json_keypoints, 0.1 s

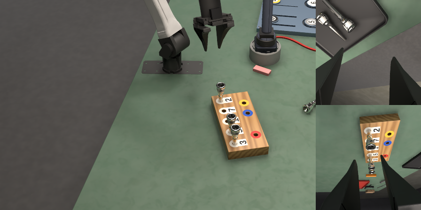R 188 -168 179, 43 16 -89, -36 93 -1, 38. L 341 315 106, 36 -15 -92, -39 88 -29, 75. Camera 1418 -136 1068, -73 -12 -67, -10 99 -7
{"right": {"points": [136.2, -186.7, 285.9, 197.8, -194.7, 179.3, 177.3, -140.9, 178.9]}, "left": {"points": [297.5, 332.7, 216.1, 322.8, 356.9, 91.9, 359.5, 273.7, 119.6]}}

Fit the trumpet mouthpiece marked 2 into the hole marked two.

{"done": true}
